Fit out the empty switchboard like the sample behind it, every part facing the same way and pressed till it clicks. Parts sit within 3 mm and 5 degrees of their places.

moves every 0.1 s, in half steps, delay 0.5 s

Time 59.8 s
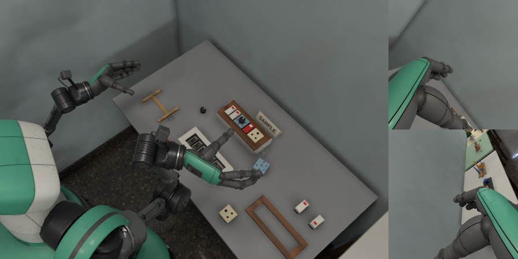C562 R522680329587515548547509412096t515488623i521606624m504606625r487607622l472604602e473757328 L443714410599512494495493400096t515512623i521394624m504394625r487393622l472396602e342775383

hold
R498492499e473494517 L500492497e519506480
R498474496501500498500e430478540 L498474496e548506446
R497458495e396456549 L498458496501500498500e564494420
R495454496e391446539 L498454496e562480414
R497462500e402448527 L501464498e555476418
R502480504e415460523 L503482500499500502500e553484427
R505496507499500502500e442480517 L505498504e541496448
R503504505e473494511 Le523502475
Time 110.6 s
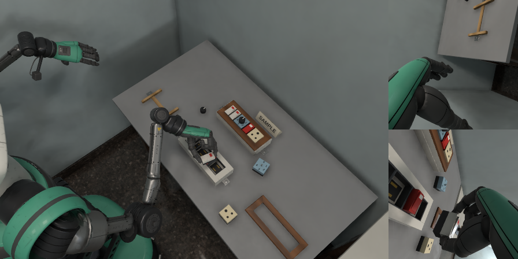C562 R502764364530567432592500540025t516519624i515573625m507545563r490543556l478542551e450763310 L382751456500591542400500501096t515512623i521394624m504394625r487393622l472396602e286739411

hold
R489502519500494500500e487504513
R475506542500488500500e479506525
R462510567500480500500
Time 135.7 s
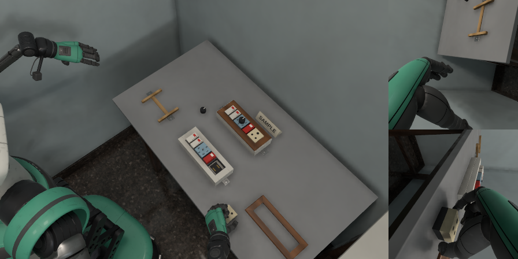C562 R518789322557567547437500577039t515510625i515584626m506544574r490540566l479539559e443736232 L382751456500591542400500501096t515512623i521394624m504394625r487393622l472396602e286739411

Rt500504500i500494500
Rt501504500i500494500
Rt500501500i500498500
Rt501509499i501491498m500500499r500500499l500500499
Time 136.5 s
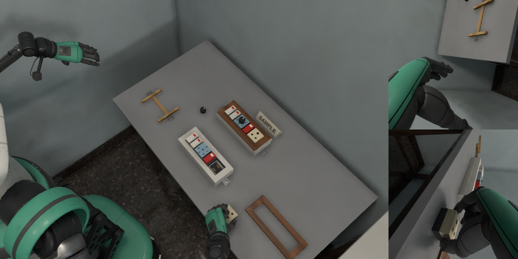C562 R518789322557567547437500577027t515516625i515573626m506544574r490540566l479539559e443736232 L382751456500591542400500501096t515512623i521394624m504394625r487393622l472396602e286739411

R497468513498518499500m500500497l500500498e493480486
R496466520498528499500m500500497r500500497l500500498e489488488
R494468526498536499500t502523495i502478494m500500497r500500497l500500498e492482488
R491472532500540500500e501480493
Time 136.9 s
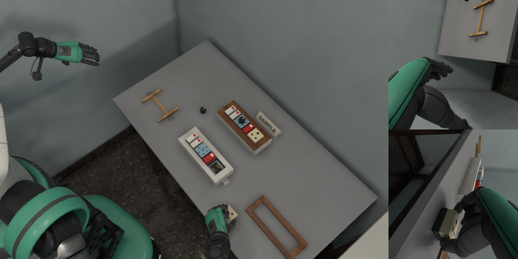C562 R518789322558567546437500578025t515518624i516572625m506544571r490540563l479539557e443735232 L382752456500591542400500501096t515512623i521394624m504394625r487393622l472396602e286739411

R490472536500540500500m500500497r500501498l500501498e507484498
R489476541500538500500e505512507
R491478542501538498500e497546519
R491480542501540498500m500501498r499501499l500501499
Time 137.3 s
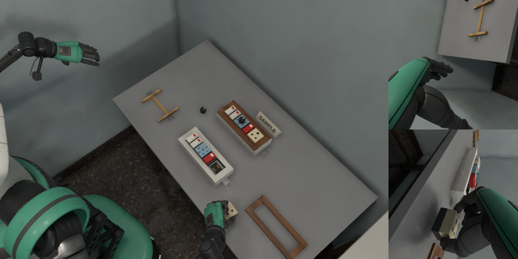C562 R517783325565567535452501588025t515518625i516572625m506544567r491540560l479539554e442732230 L382752456500591542400500501096t515512623i521394624m504394625r487393622l472396602e286739411

R492480543501542498500
R492482543500542500500
R492484543500540500500r500501499l500501499
R492484543498540499500
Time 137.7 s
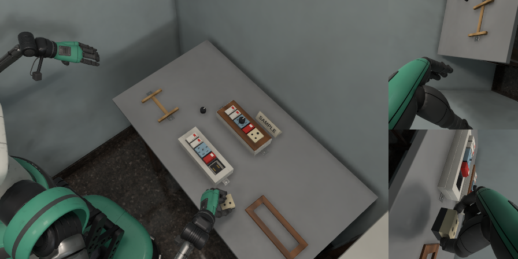C562 R515778332572567517476501597025t515518625i516572625m507544564r491540558l479540552e442733231 L382752456500591542400500501096t515512623i521394624m504394625r487393622l472396602e286739411

R493486546500540497500
R493486546501540498500r500502499
R494490545500540500500
R492490543500538500500
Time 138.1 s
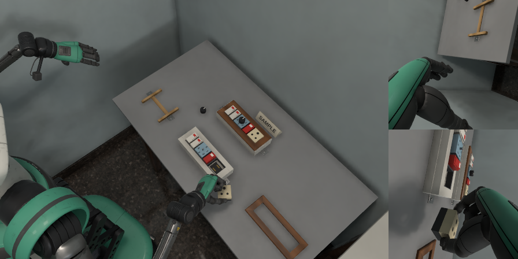C562 R514775339574568497504501600025t515518625i516572625m507545563r490541557l478541551e443749241 L382751456500591542400500501096t515512623i521394624m504394625r487393622l472396602e286739411

R493490546498538499500
R491492548500538497500
R493494546498540499500
R493496546500538500500
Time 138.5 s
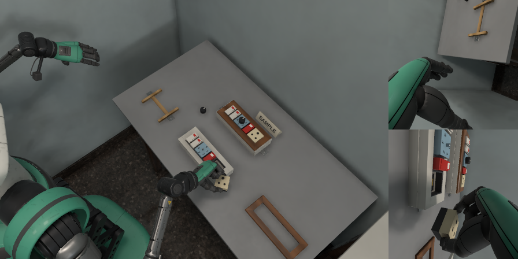C562 R512772347570567476532500595025t515518625i516572625m507545563r490543556l478542551e448759258 L382751456500591542400500501096t515512623i521394624m504394625r487393622l472396602e286739411

R494496545500538500500
R494500542501536498500
R495506535500530497500
R494510526498520499500
